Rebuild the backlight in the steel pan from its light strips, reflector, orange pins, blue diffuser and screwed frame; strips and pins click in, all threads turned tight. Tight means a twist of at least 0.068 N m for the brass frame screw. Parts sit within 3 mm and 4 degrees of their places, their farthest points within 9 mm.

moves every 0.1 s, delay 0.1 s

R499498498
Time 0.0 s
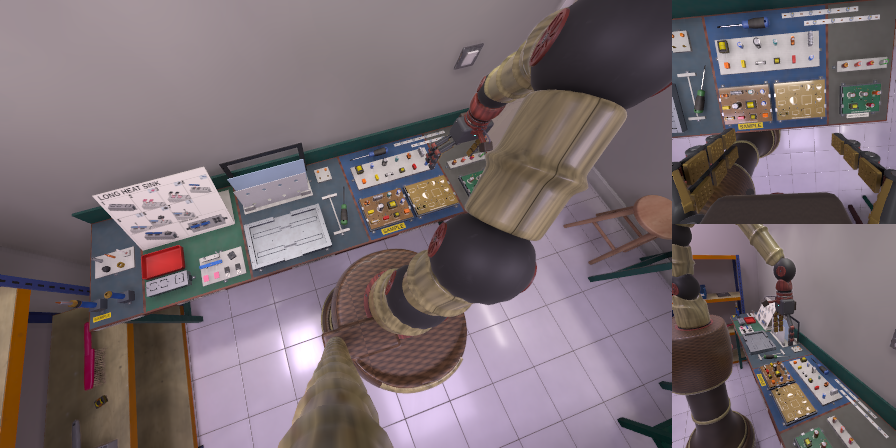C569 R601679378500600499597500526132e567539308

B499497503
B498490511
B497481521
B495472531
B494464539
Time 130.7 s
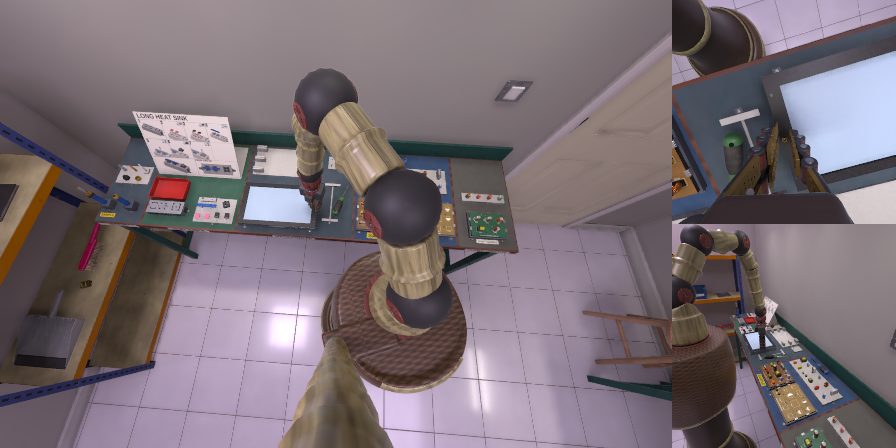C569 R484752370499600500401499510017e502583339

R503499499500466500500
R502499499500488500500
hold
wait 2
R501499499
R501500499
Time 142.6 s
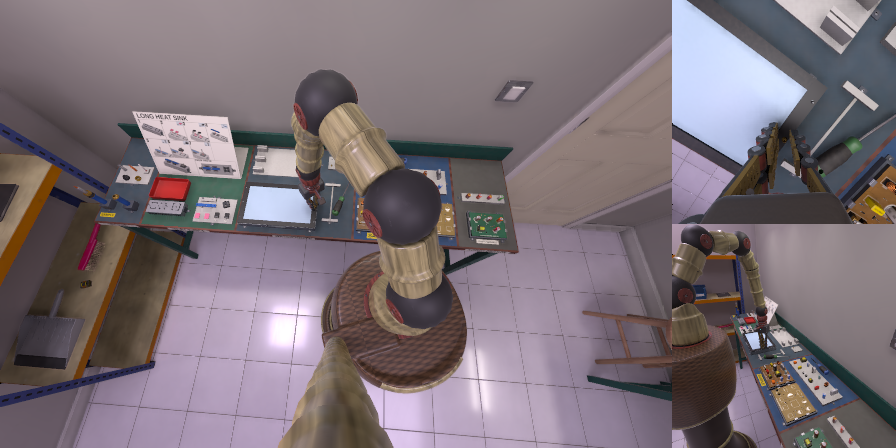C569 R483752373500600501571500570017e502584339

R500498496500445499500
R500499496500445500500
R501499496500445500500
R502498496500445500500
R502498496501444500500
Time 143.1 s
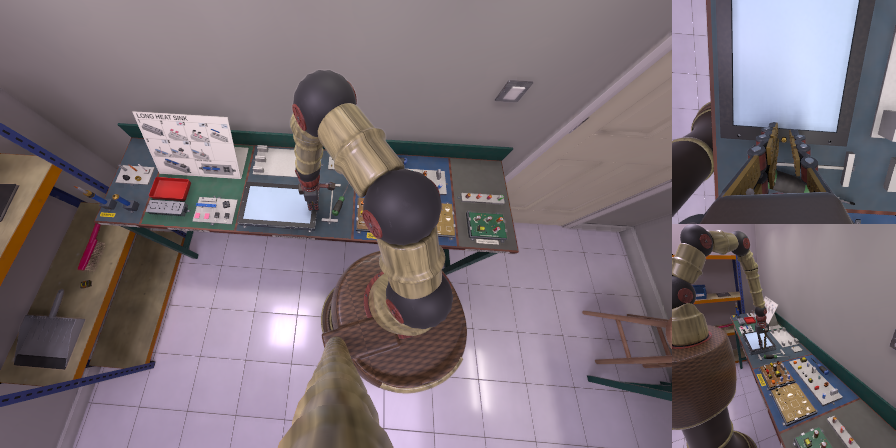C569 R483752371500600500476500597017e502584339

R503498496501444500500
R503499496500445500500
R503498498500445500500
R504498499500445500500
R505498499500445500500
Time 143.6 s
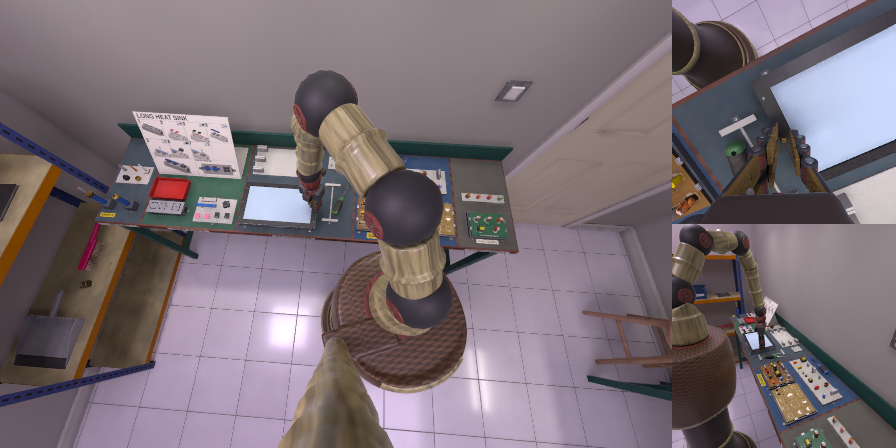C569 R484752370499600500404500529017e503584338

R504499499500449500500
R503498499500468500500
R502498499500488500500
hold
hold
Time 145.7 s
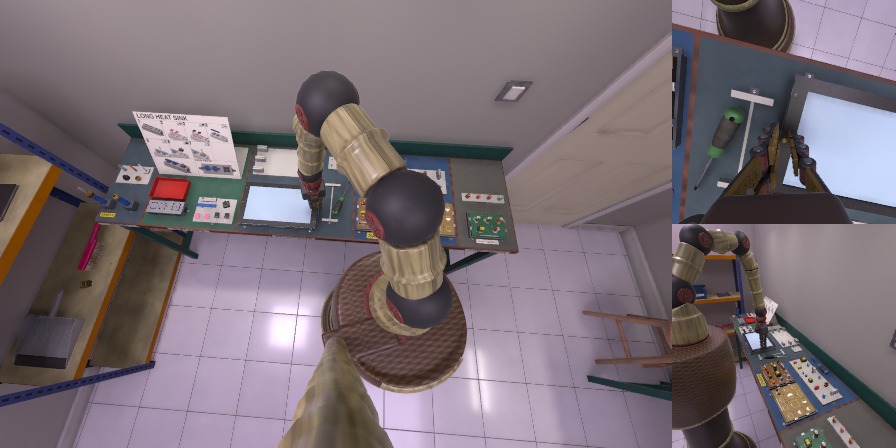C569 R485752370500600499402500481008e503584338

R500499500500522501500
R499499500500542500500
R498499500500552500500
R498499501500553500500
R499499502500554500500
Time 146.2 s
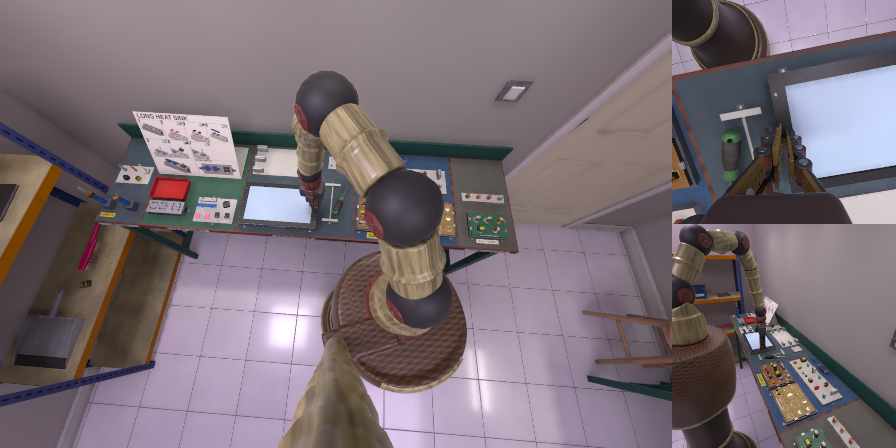C569 R484752370499600500409500541007e502584339

R499499502500554500500
R500499502500554501500
R500499502501552501500
R501499502501539500500
R501499501500526500500
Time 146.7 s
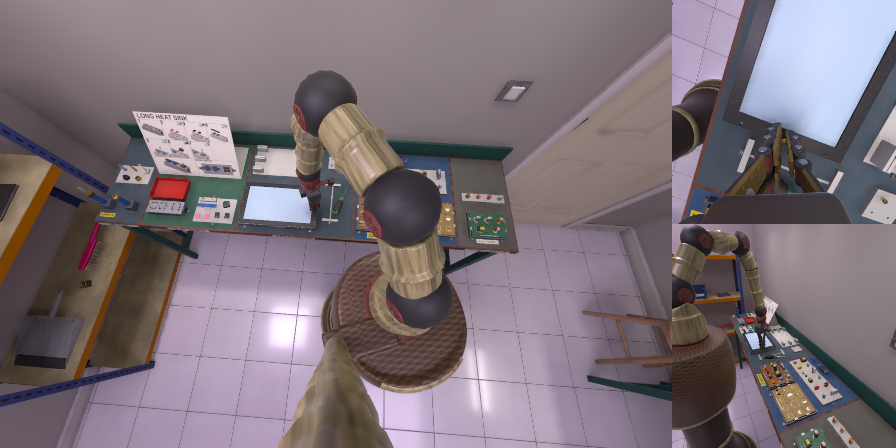C569 R483752371499600500483499598000e502584339

R502502500500519500500
R501500501500518500500
R501500500500518500500
R501500500500520500500
R501500500500522501500
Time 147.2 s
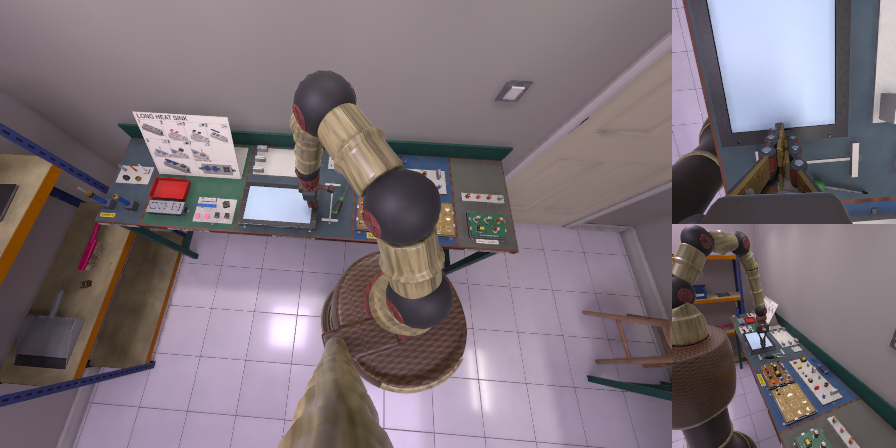C569 R483752372500600501520499598000e501584339

R501500500500515501500
R501500499
hold
R501498499500500500500
hold
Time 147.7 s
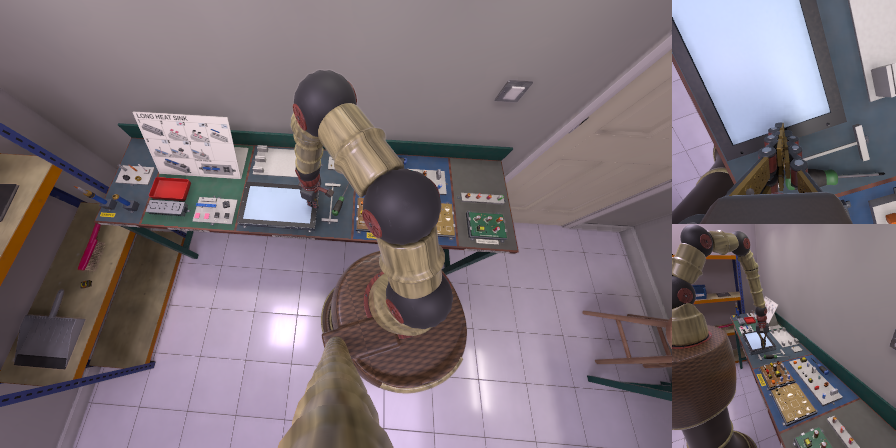C569 R483752373500600501537500593000e502584339

hold
hold
hold
R501497499500502500517
R501497499500504500500
R501497499500503501500
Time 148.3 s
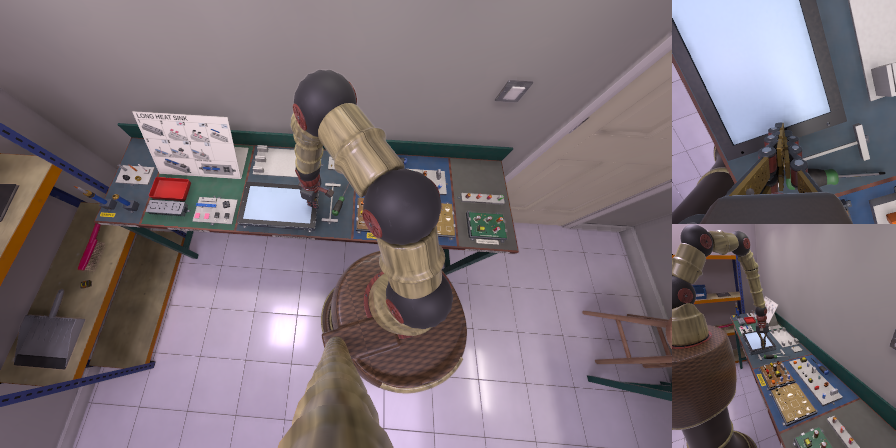C569 R483752372500600500539500592000e502584339

hold
hold
hold
hold
hold
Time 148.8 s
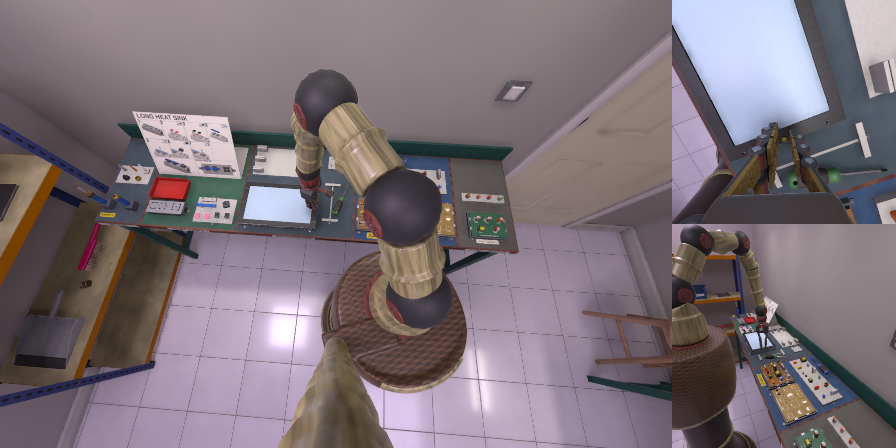C569 R483751372499600500541500591017e502584339

R501500500
R501502500
hold
R501499499501501500500
R501498499500500500500
hold
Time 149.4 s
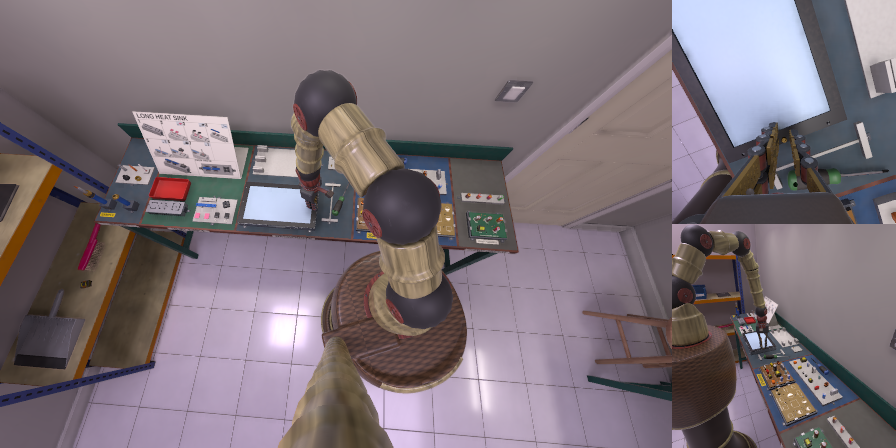C569 R483752372500600501541500591017e502585339

hold
hold
hold
hold
R501499500501501500483
R501499500501502500500
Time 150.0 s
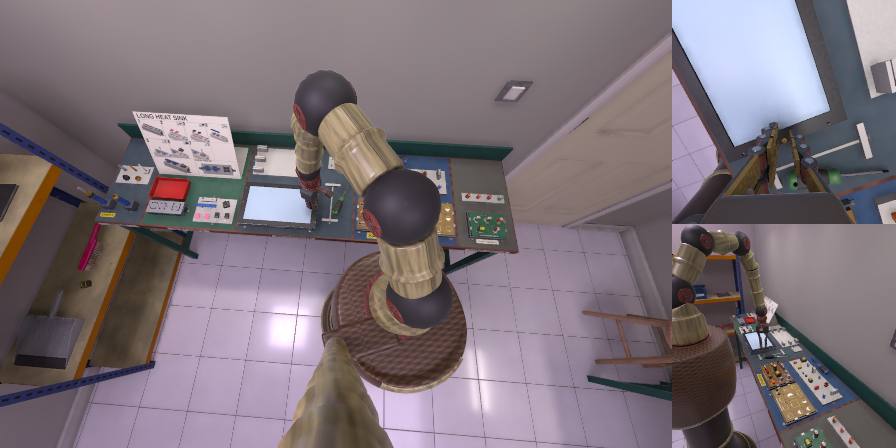C569 R483752372500600500541500591017e502585339

hold
hold
hold
R501498499500504500500
R502498500500524500500
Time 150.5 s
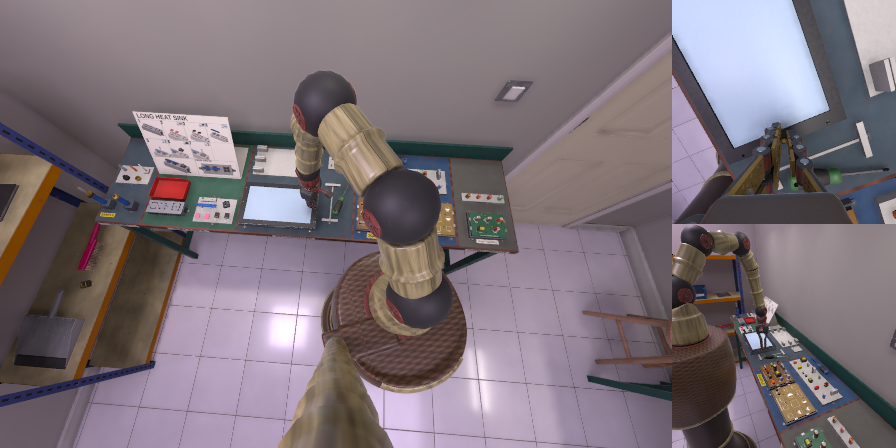C569 R483752372500600501543499590008e502585339

R503498501500545500500
R504498501500555500500
R504498501500558500500
R504498500500558500500
R504498500500556500500
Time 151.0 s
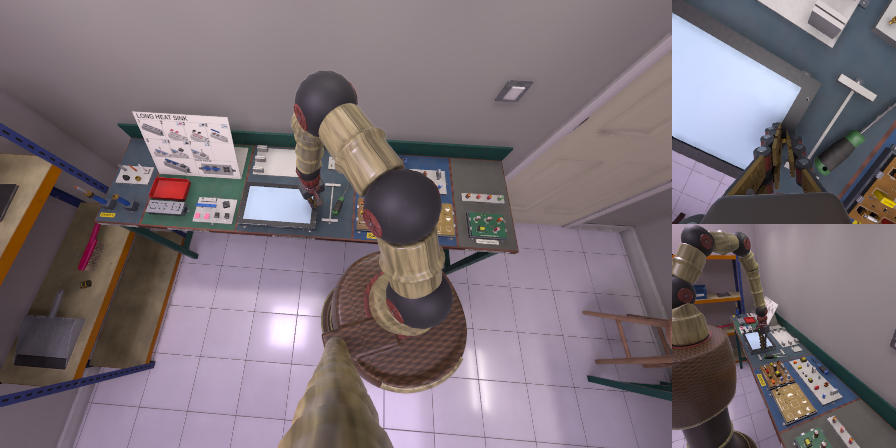C569 R484752373501600501597499525007e502585339

R500498499500481500500
R498498499500457500500
hold
hold
R501498499
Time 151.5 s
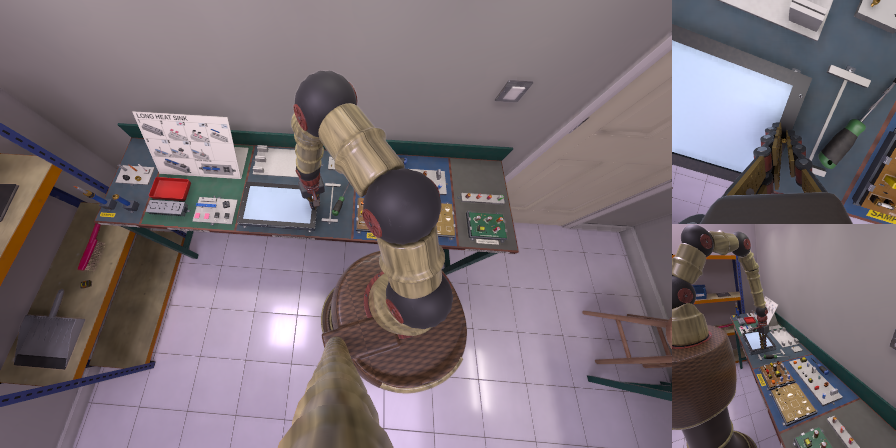C569 R484752373501600501595499531007e502585339

R502498499500510501500
R503498499500530501500
R504498499500543501500
R504498499500544501500
R503498499500542501500
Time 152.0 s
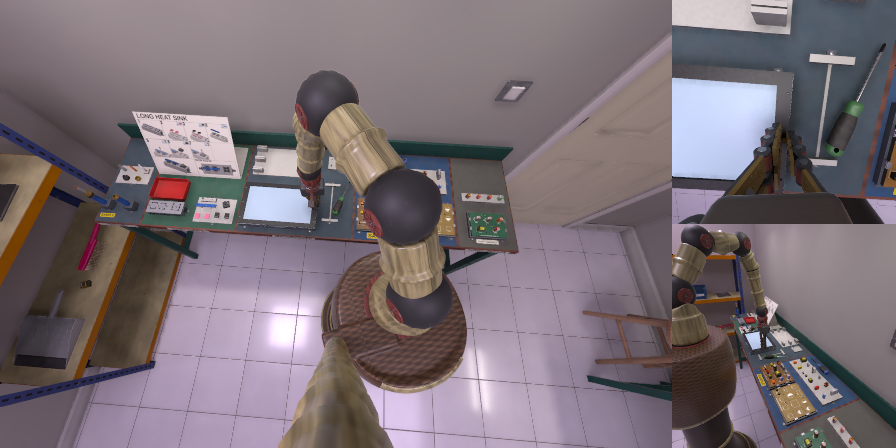C569 R485752373500600501599500487007e503585339

R503498499500541500500
R503498499500541500500
R503498498500541500500
R503498498500534500500
R502498499500518500500
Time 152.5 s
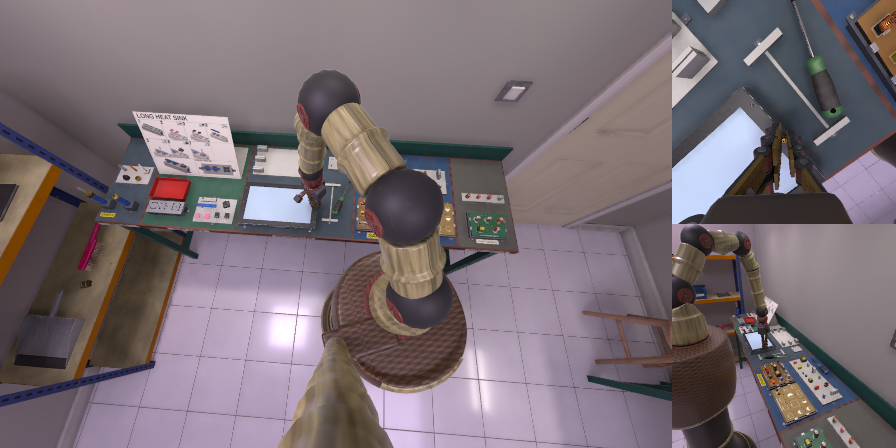C569 R486752373501600501563500423007e503585339

R501498499
hold
hold
R501497499500500501510
R501496499500500501509
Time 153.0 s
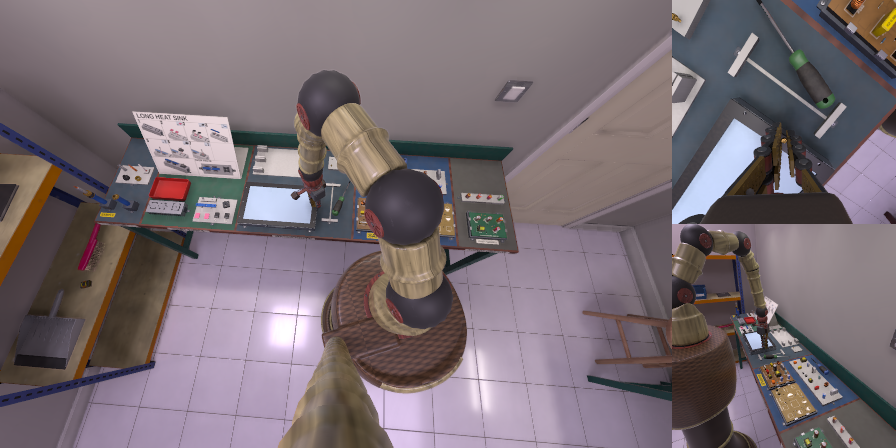C569 R486752373501600501556500417007e504585339

hold
R501496499500500500500
hold
hold
R501499500
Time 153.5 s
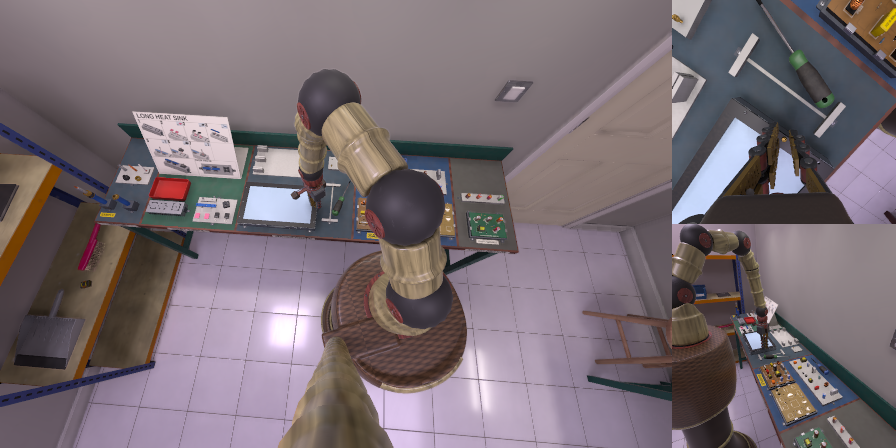C569 R486752373500600501556500417016e504584339

hold
hold
hold
hold
hold
R501499499500502500500
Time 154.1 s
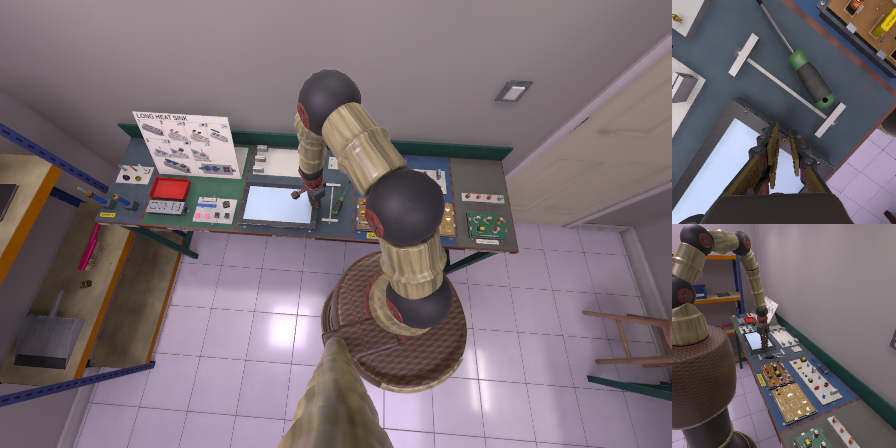C569 R486752373500600500556500417016e504584339

R501500499500505500500
R501500499500505500500
hold
R501498499500499500500
hold
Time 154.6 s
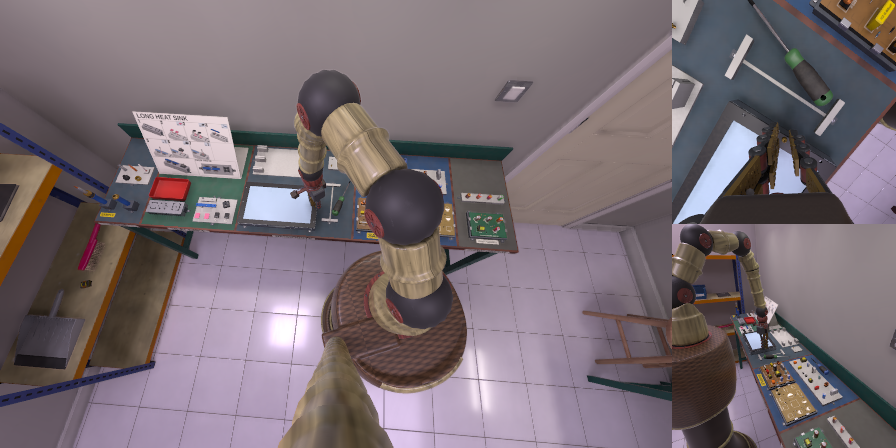C569 R486752373501600500552500415016e503585339

hold
hold
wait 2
R502498500500500501484
hold
R502499499500501500500
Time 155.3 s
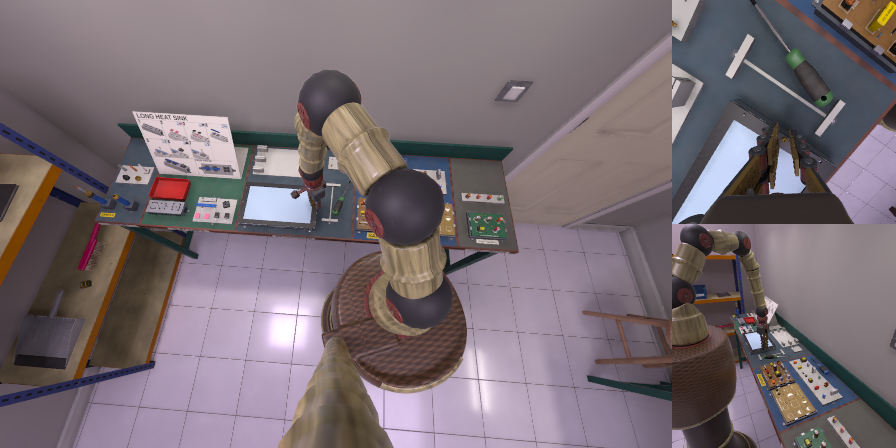C569 R486752373500600500552500415016e504584340

R501499499
hold
R501498499500502500500
R501498498500517500500
R501498497500533500500
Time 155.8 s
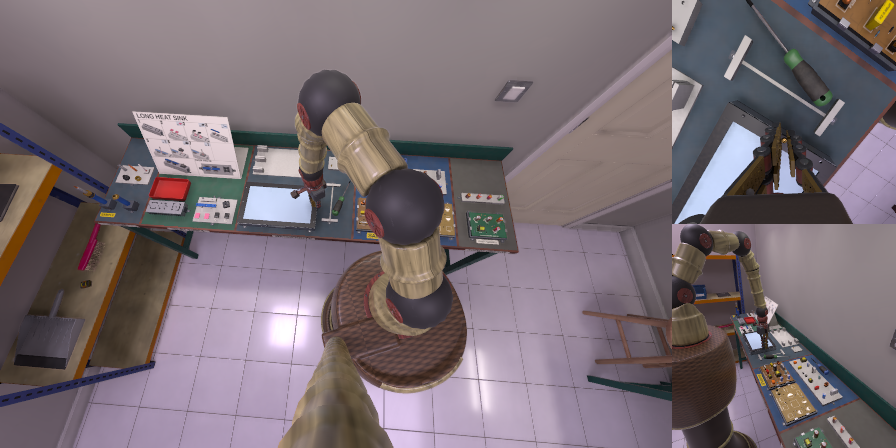C569 R486752372501600500542500409007e504585339

R501498497500540501500
R501498497500541501500
R501498497500541500500
R501498497500542500500
R501498497500542500500
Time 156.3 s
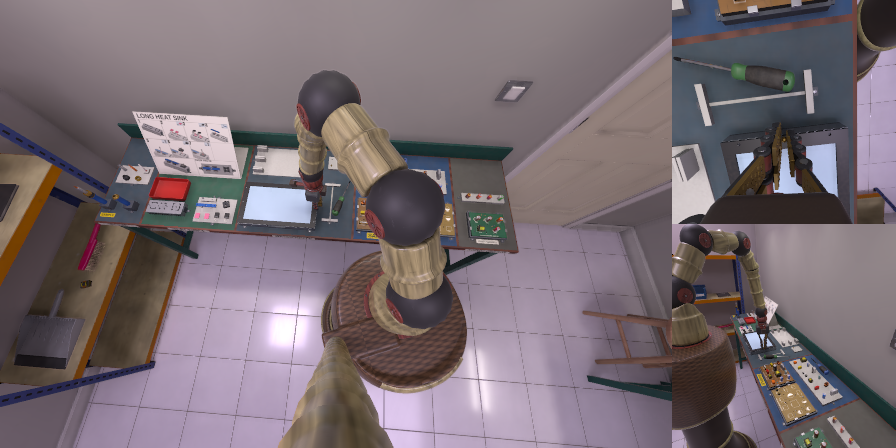C569 R486752371500600500468500405007e503584339

R501498498500538500500
R501498498500524500500
hold
R501498500
hold
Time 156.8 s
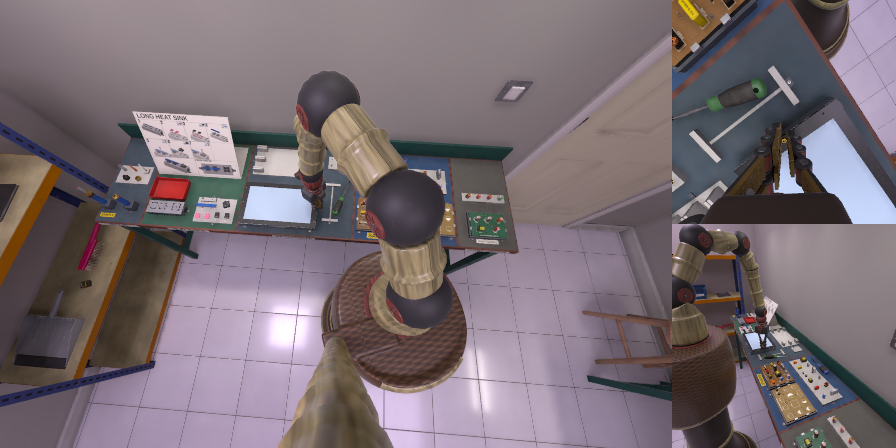C569 R486752370501600500437500423007e503584339

R501498500500500500510
R501497500500500500509
hold
hold
hold
hold
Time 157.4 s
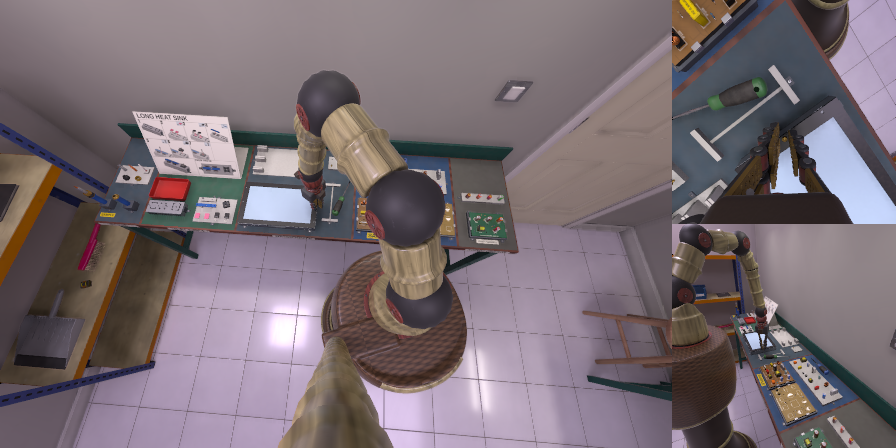C569 R486752371501600500437500423016e503584339

hold
R501498499
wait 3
R502498499500503501500
R502498498500505501500
hold
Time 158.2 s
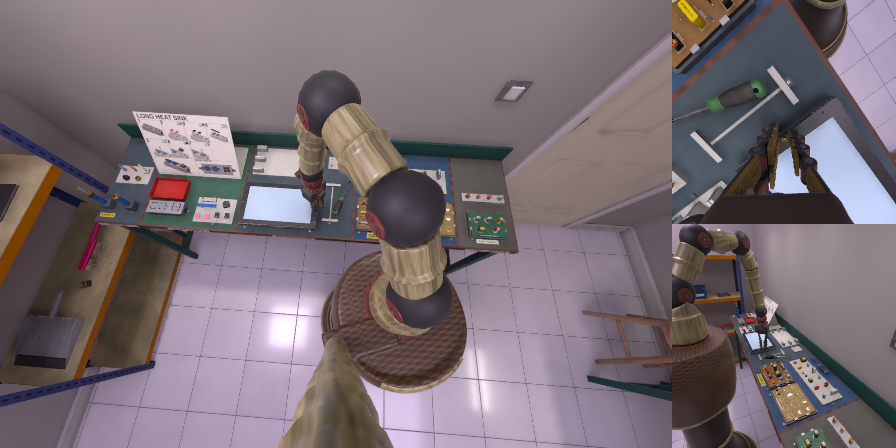C569 R486752370500600500434500425016e504584339

R501499499500497500500
R501499501500478500500
R502498502500458500500
R502498503501449500500
R502498502501447500500
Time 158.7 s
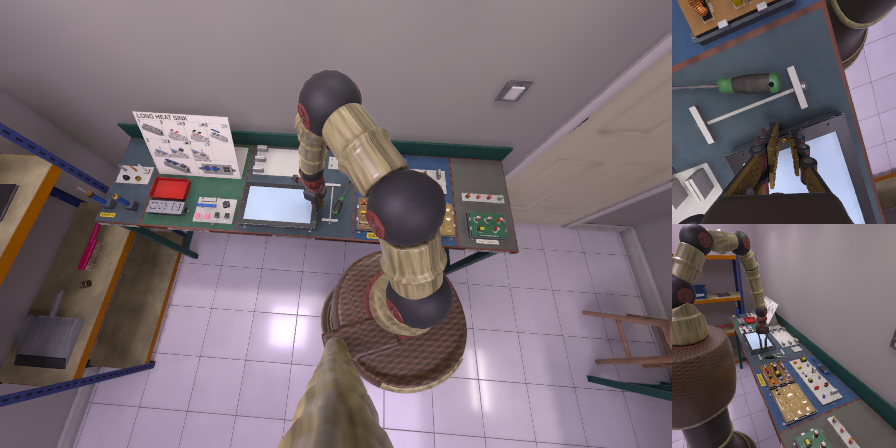C569 R486752371500600500479500402016e504584339

R501498502500447500500
R500498503500447500500
R499499502500447500500
R499499501500446500500
R499498501500446500500
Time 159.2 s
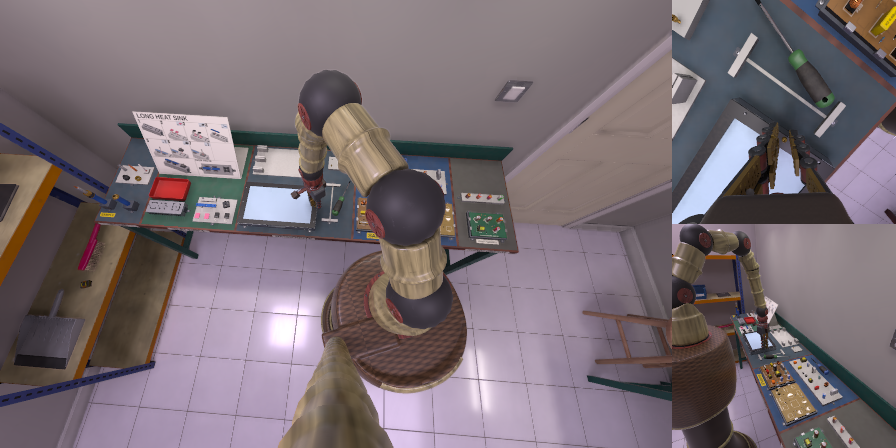C569 R486752373500600500571500429016e504585339

R499498501500450500500
R500498500500469500500
hold
hold
R501499499
